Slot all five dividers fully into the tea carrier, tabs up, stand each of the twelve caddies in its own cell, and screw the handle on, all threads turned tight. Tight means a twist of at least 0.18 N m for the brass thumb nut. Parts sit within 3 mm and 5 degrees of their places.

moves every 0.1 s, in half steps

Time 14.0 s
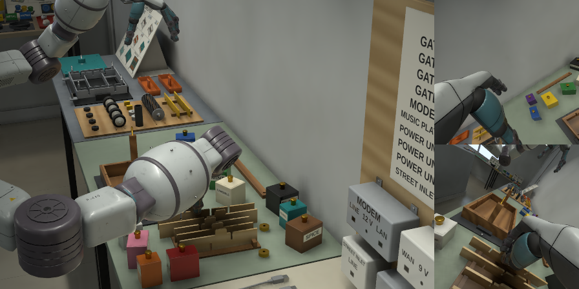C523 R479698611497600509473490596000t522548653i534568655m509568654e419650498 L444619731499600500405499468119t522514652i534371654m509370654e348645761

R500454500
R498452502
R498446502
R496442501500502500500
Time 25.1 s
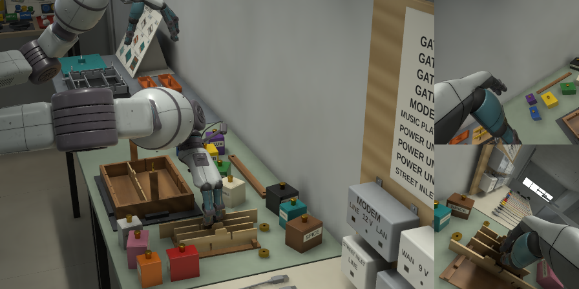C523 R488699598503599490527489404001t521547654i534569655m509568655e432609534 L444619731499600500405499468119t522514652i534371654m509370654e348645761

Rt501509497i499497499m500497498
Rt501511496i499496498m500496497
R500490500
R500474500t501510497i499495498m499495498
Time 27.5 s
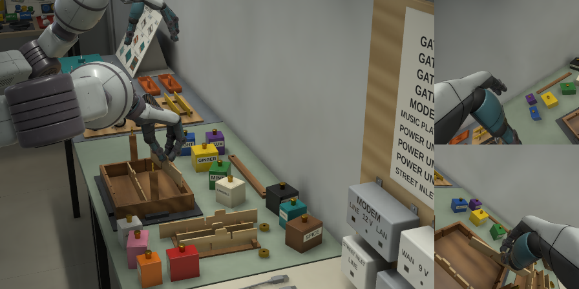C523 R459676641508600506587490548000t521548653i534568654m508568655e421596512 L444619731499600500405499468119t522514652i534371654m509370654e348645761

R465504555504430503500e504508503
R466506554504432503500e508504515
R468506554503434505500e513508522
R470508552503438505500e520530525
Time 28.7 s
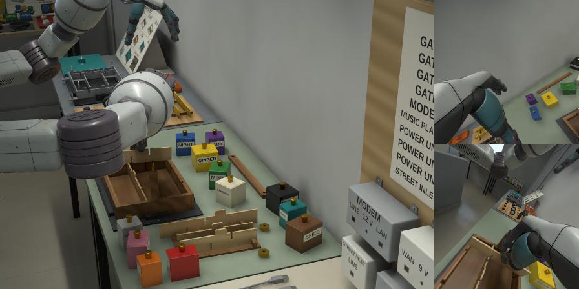C523 R438683673492599508471490595000t521548653i534568654m508568655e434622535 L444620732499600500405499468119t522514652i534371654m509370654e348645761

hold
hold
hold
R502506500
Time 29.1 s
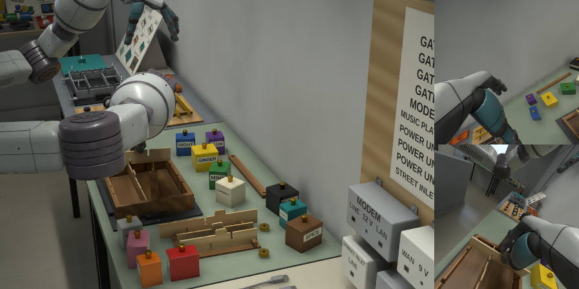C523 R438683674491599508469490595000t521548653i534568654m508568655e435622536 L444619731499600500405499468119t522514652i534371654m509370654e348645761

R502510498
R501510496
R501510496500498500500
R500512498
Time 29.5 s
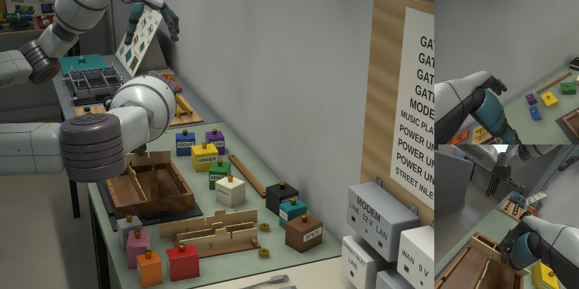C523 R438686673491599508469490594000t521548653i534568654m508568655e435624535 L444619731499600500405499468119t522514652i534371654m509370654e348645761

R500512500
R502510502
R504508503
R506508501
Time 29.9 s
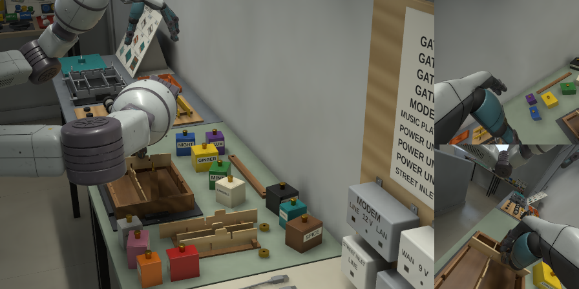C523 R438688673491599508469490594000t521548653i534568654m508568655e435625536 L444619731499600500405499468119t522514652i534371654m509370654e348645761

R504508501
R498512500501500496500
R496514499501500494500
hold
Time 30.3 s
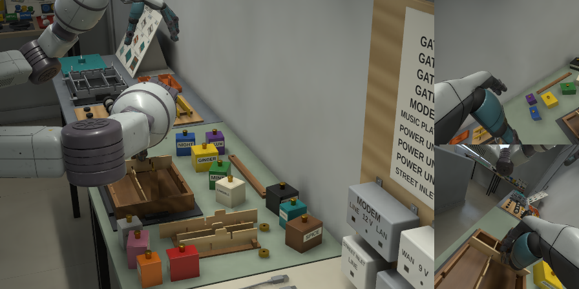C523 R438690673493599508468490594000t521548653i534568654m508568655e435626535 L444619731499600500405499468119t522514652i534371654m509370654e348645761

hold
R500500500
hold
R498502500
R498510500503500496500
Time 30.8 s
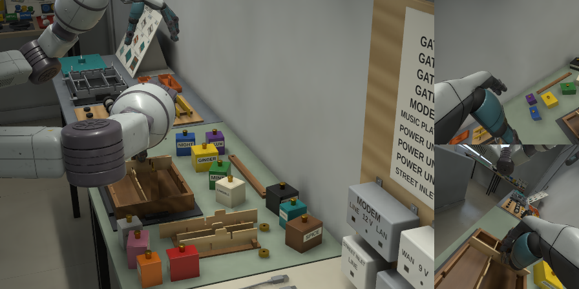C523 R438691673494599508468490594000t521548653i534568654m508568655e435626535 L444619731499600500405499468119t522514652i534371654m509370654e348645761

R496520499505500493500e498500490
R496526497
R498526500
R500524500
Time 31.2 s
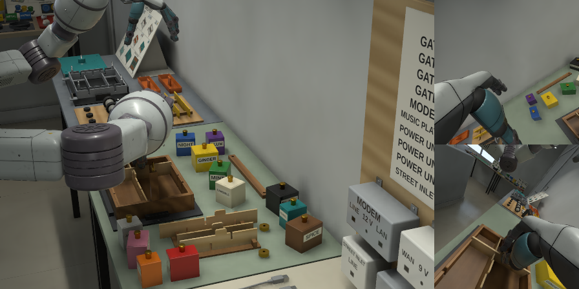C523 R438696673497599510468489594000t521548653i534568654m508568655e435628534 L444619731499600500405499468119t522514652i534371654m509370654e348645761

R502518500
R500510500
hold
hold
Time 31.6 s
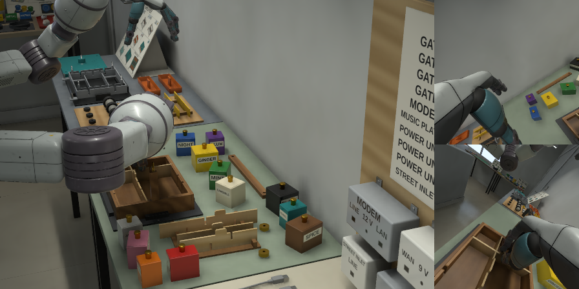C523 R438698673497599510468489594000t521548653i534568654m508568655e435629534 L444619731499600500405499468119t522514652i534371654m509370654e348645761

hold
Rt500507498i499497499m500496498
Rt500502499i500499499m500499499
Rt500499500i500501500m500501500
hold
Rt500499500i500501500m500501500
Rt500499500i500501500m500501500
Rt500497500i500503500m500503500
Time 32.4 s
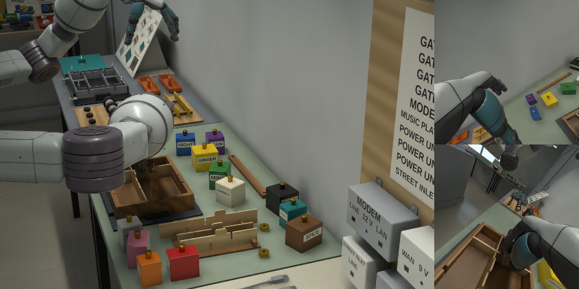C523 R438698673497599510468489594004t521546653i534570654m509570655e435629534 L444619731499600500405499468119t522514652i534371654m509370654e348645761

Rt500497500i500503500m500503500
hold
hold
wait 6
R500498500
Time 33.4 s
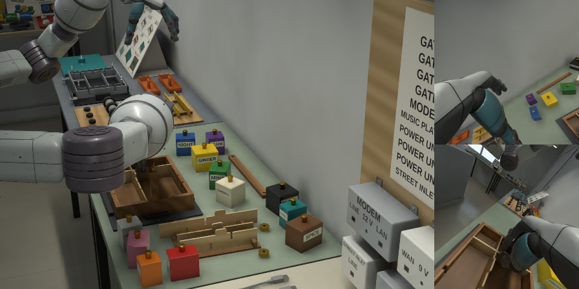C523 R438698673497599510468489594009t521543653i534573654m509573655e435629534 L444619731499600500405499468119t522514652i534371654m509370654e348645761

R500482500
R503466496e498478498
R513458480
R527460457
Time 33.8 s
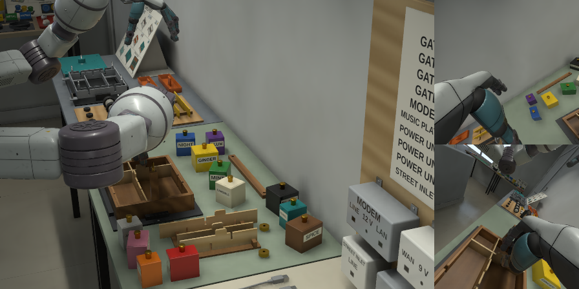C523 R440691670497599510468489594009t521543653i534573654m509573655e434626532 L444619732499600500405499468119t522514652i534371654m509370654e348645761

R543472432500502500500e484498443
R555482413e480506432
R563490406e478510432
R563494404498502502500e476512434
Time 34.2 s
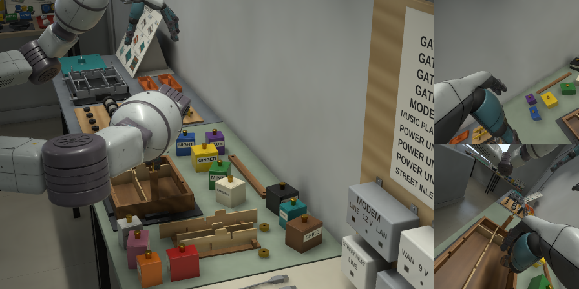C523 R452687652497599511469489594009t521543653i534573654m509573655e430627518 L444619731499600500405500468119t522514652i534371654m509370654e348646761

R561496406e476508442
R561496406e476506446
R563500406498502500500e477508452
R563500404e477510454
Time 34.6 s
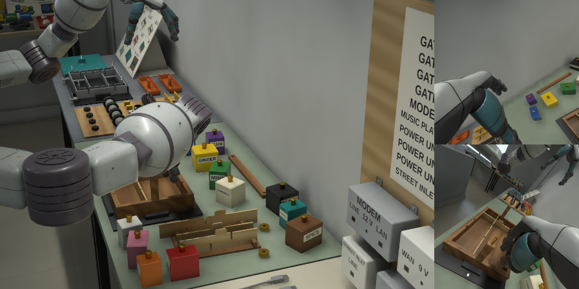C523 R465687631497599510470489595009t521543653i534573654m509573655e424629506 L444619731500600500405500468119t522514652i534371654m509370654e348645761

R563502404e476508456
R563504404498502502500e479504465
R562502408e480504469
R560504408498502500500e485506476
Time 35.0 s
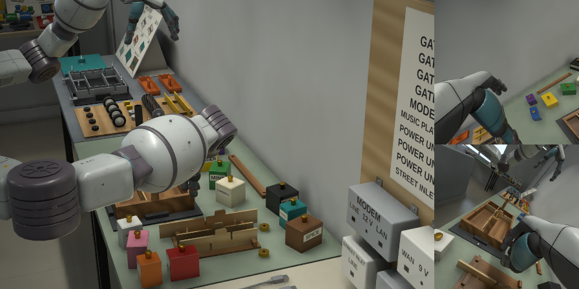C523 R477687613497599510471489595009t521543653i534573654m509573655e420630497 L444619731500600500405500468119t522514652i534371654m509370654e348645761

R561512406498502500500e487512478
R562506408e490504484
R558514412498502500500e490504486
R552514421e495506493
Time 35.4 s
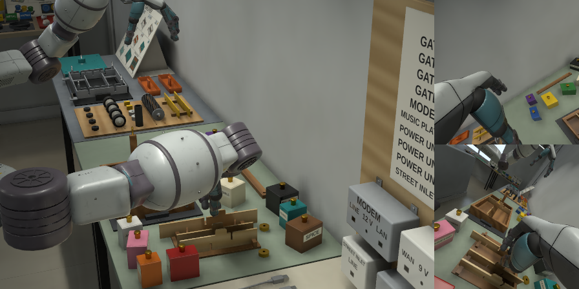C523 R491690590497599510473489596009t521543653i534573654m509573655e417632493 L444619731499600500405500468119t522514652i534371654m509370654e348645761

R537520445e500508500
R523518469
R510512489498502500500
R502504498
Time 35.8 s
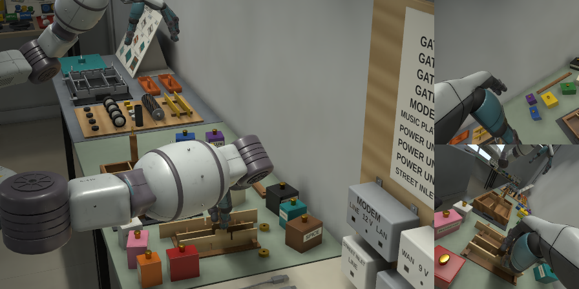C523 R495693584497599510474490596009t521543653i534573654m509573655e417634493 L444620731499600500405499468119t522514652i534371654m509370654e348645761

hold
hold
R500510500
R500518502
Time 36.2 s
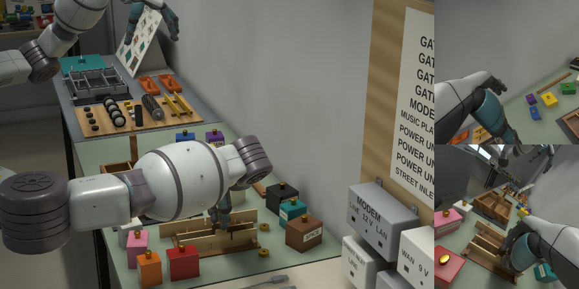C523 R495694584497600509474490596009t521543653i534573654m509573655e417634493 L444619731499600500405499468119t522514652i534371654m509370654e348645761

R499524504
R499522504
R498522502
R498518502500498500500
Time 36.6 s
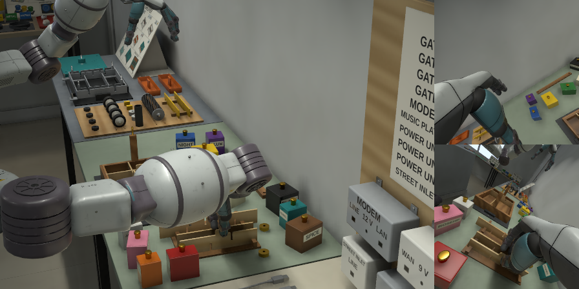C523 R495699584497600509473490596009t521543653i534573654m509573655e417637493 L444619731499600500405499468119t522514652i534371654m509370654e348645761

hold
R500502502500500500500
R500502500m501501500
R500502500m501502500
Rt501503500i499499500m501499500
Rt500506500i499496500m500496501
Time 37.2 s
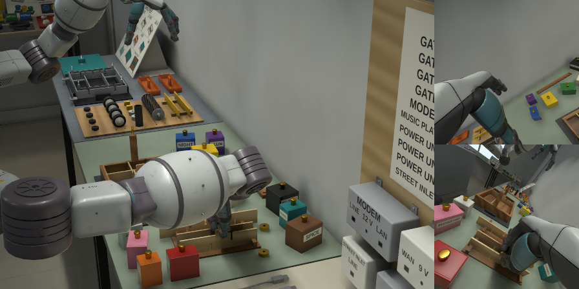C523 R495699584497599510473490596007t521544653i534572654m509571654e417637493 L444619731499600500405499468119t522514652i534371654m509370654e348645761

hold
Rt500505500i500495500m500496500
Rt500500499i500495500m500500499
Rt500503499i500499500m500498499
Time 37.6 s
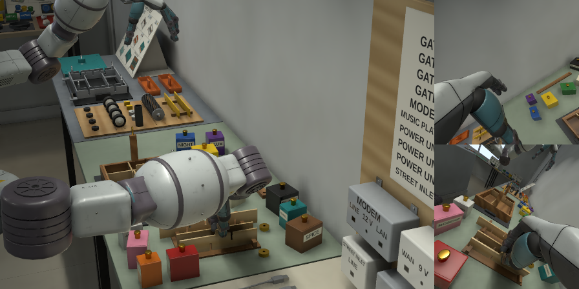C523 R495699585497600509473490596002t521546654i534568655m509569654e417637493 L444619731499600500405499468119t522514652i534371654m509370654e348645761

Rt501506498i500499499m499497499
Rt501511497i499498498m499496499
Rt501512496i499496498m499495498
Rt501511497
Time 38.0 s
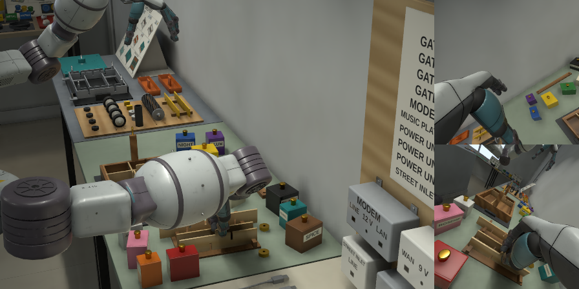C523 R495699584497599509473490596000t521548653i533569654m509568655e417637493 L444619731499600500405499468119t522514652i534371654m509370654e348645761

Rt501510497
hold
R500498500
R500484500
R500468500e502482500
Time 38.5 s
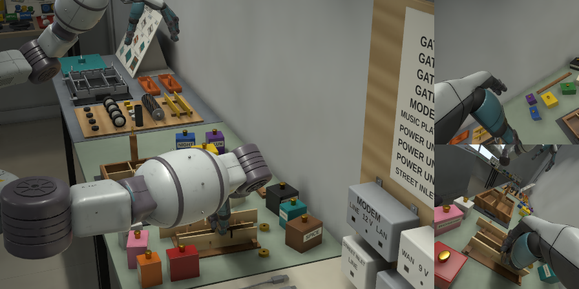C523 R495697584497600509473490596000t521548653i533569654m509568655e417637493 L444620731499600500405499468119t522514652i534371654m509370654e348645761

R500454500e502476500
R498450502
R495448509
R487446518
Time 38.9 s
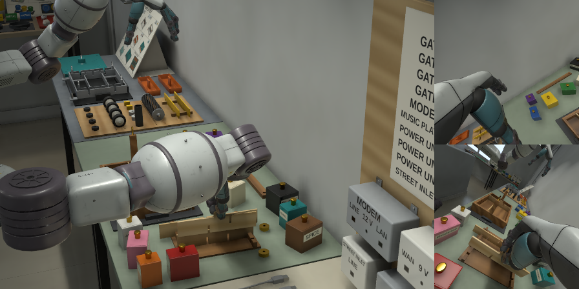C523 R494688585497600509473490596000t521548653i533569654m509568655e417632493 L444619731499600500405499468119t522514652i534371654m509370654e348645761

R470438536500498502500e502476502
R456430554e500468502
R448426567500498502500e505468509
R443428572e508470513
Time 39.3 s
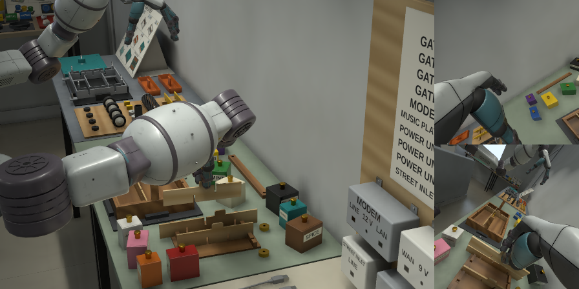C523 R484671598496600509472490595000t521548653i533569654m509568655e417626493 L444619731499600500405499468119t522514652i534371654m509370654e348645761

R440436574499498504500e508474515
R440438574e511472518
R438444578501498504500e511476522
R435452581e514474528
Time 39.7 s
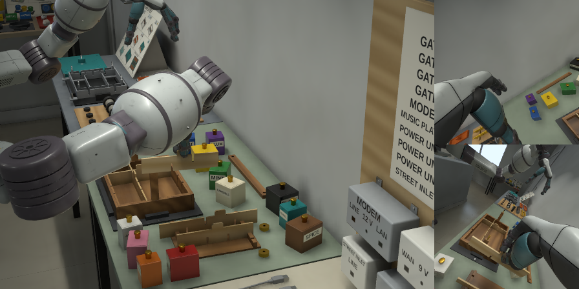C523 R471658615494599508471490595000t521548653i533569654m509568655e419620497 L444619731499600500405499468119t522514652i534371654m509370654e348645761

R433460585500498502500e516478531
R430476587500498502500e519482537
R432502587501498504500e519488537
R435532581501498504500e519504535
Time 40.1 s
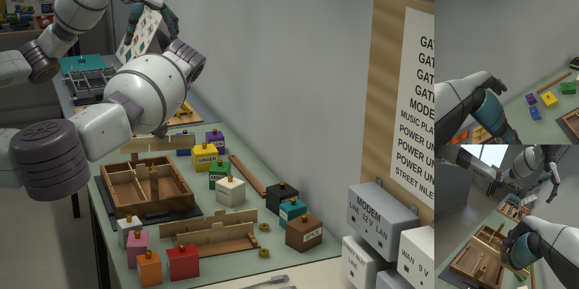C523 R456655634492599507470490595000t521548653i533569654m509568655e423616505 L444619731499600500405499468119t522514652i534371654m509370654e348645761

R450562565502498502500e516516527
R463590547e515530520
R477600531e510540512
R487598516e507542505
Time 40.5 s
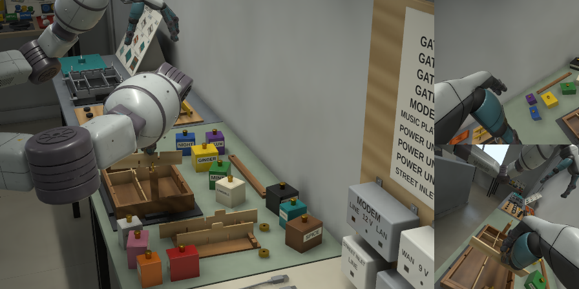C523 R448674643491599507469490595000t521548653i533569654m509568655e426621511 L444619731499600500405499468119t522514652i534371654m509370654e348645761

R497576506e502532498
R500548500
R500522498
hold
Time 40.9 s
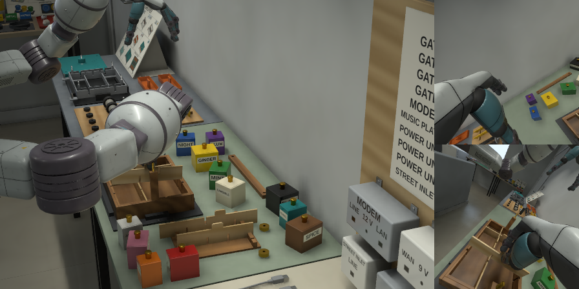C523 R448683644491599508469490595000t521548653i533569654m509568655e427626511 L444620731499600500405499468119t522514652i534371654m509370654e348645761

hold
R500500500
R500502500
R500506500500498500500
R500508498500498498500
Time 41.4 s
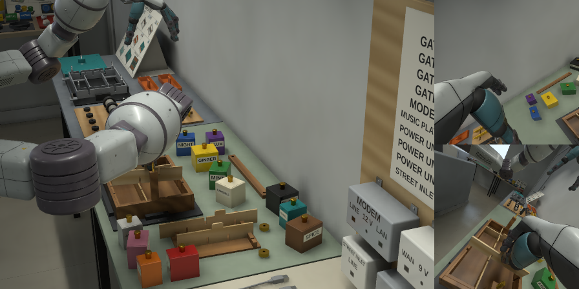C523 R448684644491599508469490594000t521548653i533569654m509568655e427626511 L444619731499600500405499468119t522514652i534371654m509370654e348645761

R500510498501498496500
R498510498
R498512500
R500512500
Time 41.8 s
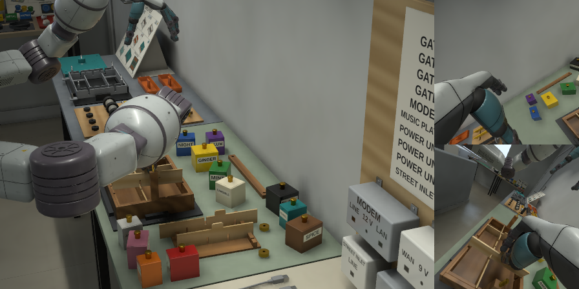C523 R448686643493599508468490594000t521548653i533569654m509568655e427627510 L444619731499600500405499468119t522514652i534371654m509370654e348645761

R504510501
R506508501
R504508503
R502508502
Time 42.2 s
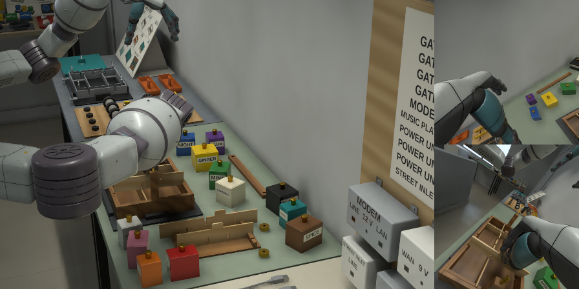C523 R449688644493599508468490594000t521548653i533569654m509568655e427629511 L444619731499600500405499468119t522514652i534371654m509370654e348645761

R500510500503500496500
R496512497503500494500
R496510497
hold
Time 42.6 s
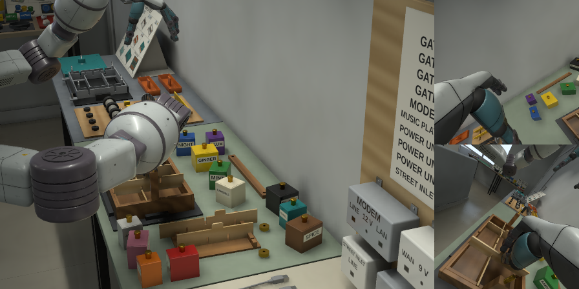C523 R448690643495599509468490594000t521548653i533569654m509568655e426630510 L444619731499600500405499468119t522514652i534371654m509370654e348645761

hold
hold
R498510500501500496500e500496500
R496520499501498494500e499500496
R496526499e499508496
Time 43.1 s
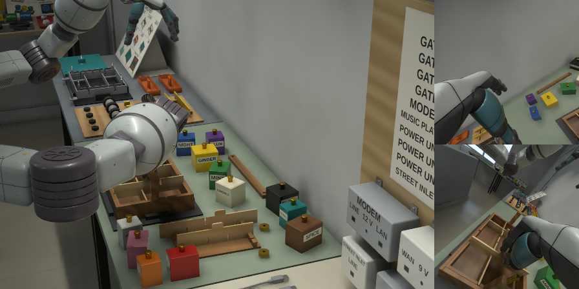C523 R448692643497600509467490594000t521548653i533569654m509568655e426630509 L444620731499600500405499468119t522514652i534371654m509370654e348646761

R498526500500500498500e500508500
R500524500e500508500
R500520500e500508500
hold
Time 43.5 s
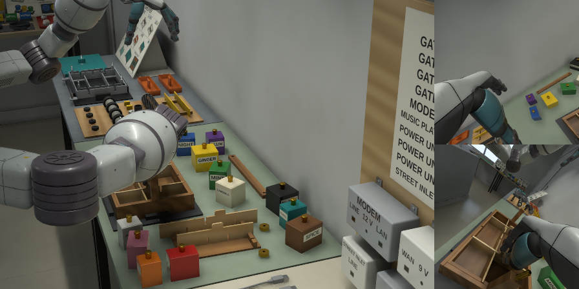C523 R448697643498600510467490594000t521548653i533569654m509568655e426632509 L444619731499600500405499468119t522514652i534371654m509370654e348645761

hold
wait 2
Rt500504499i499497499m500498499
Rt499500500i500499500m500499500
Rt500499500i500501500m500501500
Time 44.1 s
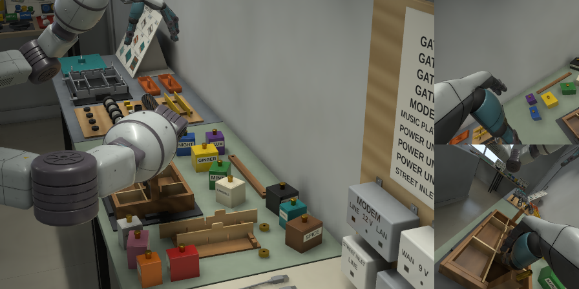C523 R448698643498600510467490594001t521547654i533569655m509569655e426631509 L444619731499600500405499468119t522514652i534371654m509370654e348645761

Ri500501500
Rt500499500i500502500m500502500
R500502500
Rt500497500i500503500m500503500
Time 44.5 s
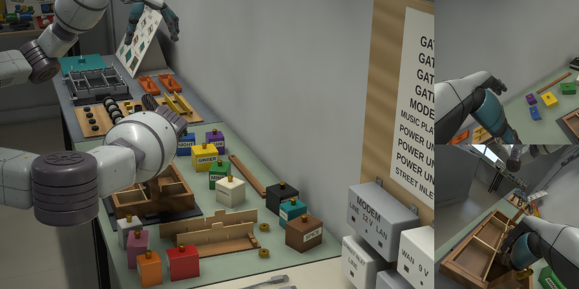C523 R448698643498600510467490594004t521546654i533571655m509571655e426632509 L444619731499600500405499468119t522514652i534371654m509370654e348645761

hold
Ri500501500
hold
Rt501499500
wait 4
Ri500501500
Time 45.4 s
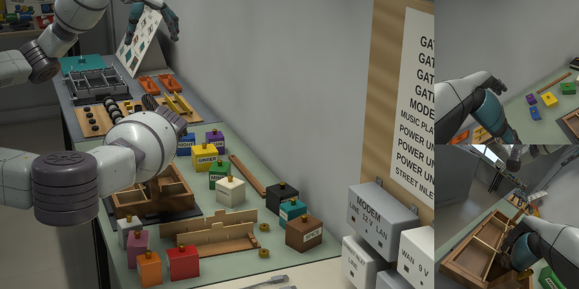C523 R448698643498600510467490594009t521543653i533572654m509573655e426632509 L444619731499600500405499468119t522514652i534371654m509370654e348645761

R500490500
R500470500
R500446500500502500500
R502426498500506500500e495460493
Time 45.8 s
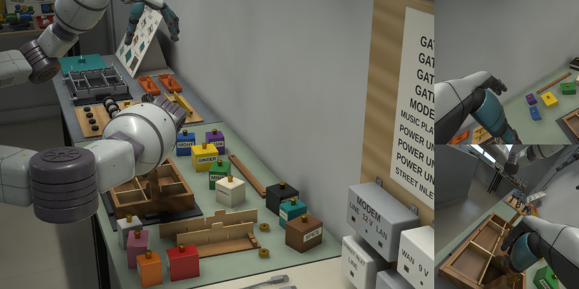C523 R448692643498600510467490594010t521543653i533573654m509573655e426630509 L444620731499600500405499468119t522514652i534371654m509370654e348645761

R509412493500520500500e487446480
R518406485500540500500e477440466 Le500502500
R526418478500554500500e470438459
R530442474500564500500e466440456
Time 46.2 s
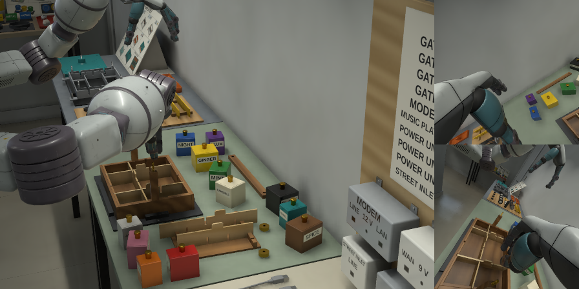C523 R453671640501600509500491600010t521543653i533573654m509573655e422617503 L444619731499600500405499468119t522514652i534371654m509370654e348646761

R532466472502568500500e467446463
R532480474502566500500
R532492474500566500500
R532498476500566498500
